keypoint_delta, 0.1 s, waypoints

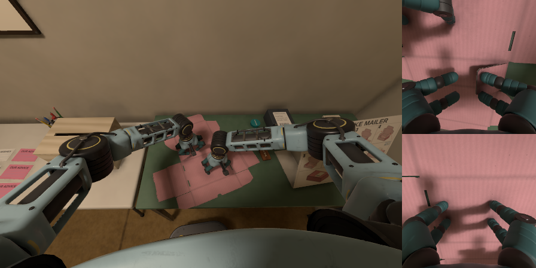R 70 688 290, 0 100 0, -93 0 -36, 70, tips 19 -43 129, 19 43 129, -19 43 129, -19 -43 129. L -45 669 370, 13 99 5, -92 14 -36, 31, tips 19 24 109, 19 -23 109, -19 -23 109, -19 23 109. Base. Head -8 55. Camera 703, 0 82 57, 100 0 0

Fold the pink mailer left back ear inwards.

R501509499504501502496501498t500500501i500502501m500502501r500500500 L505524503496500498504499500t500499500i500501500m500500500r500500499 B500501500 E500500
